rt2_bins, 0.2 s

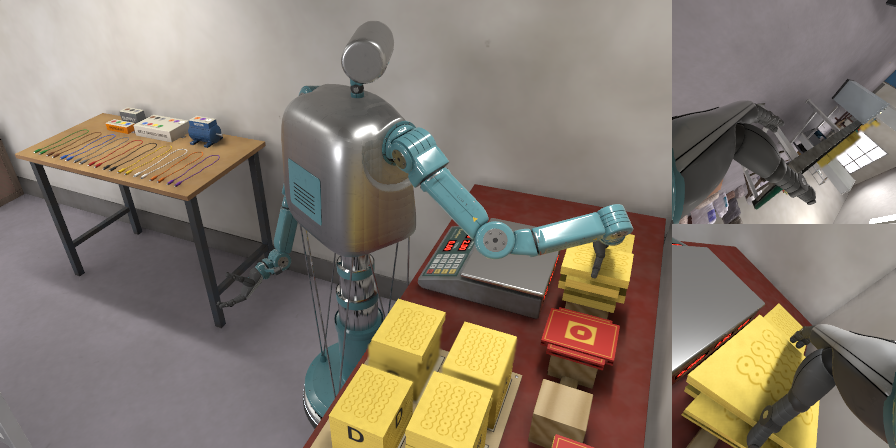R 407 -582 976, 1 1 -100, 88 48 1, 96, tips 15 -29 113, 21 122 114, 4 123 115. L -379 236 739, -92 2 39, 39 1 92, 96, tips 15 12 123, 21 -106 124, 4 -106 125. Base. Camera -810 -1246 1933, 43 72 -54, 83 -55 -7

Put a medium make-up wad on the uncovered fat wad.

0 128 128 125 128 128 128 0 128 130 129 128 123 131 128 122 131 128 128 128 128 128 128 0 128 128 128 128 128 128 128 128 128 128 128 128
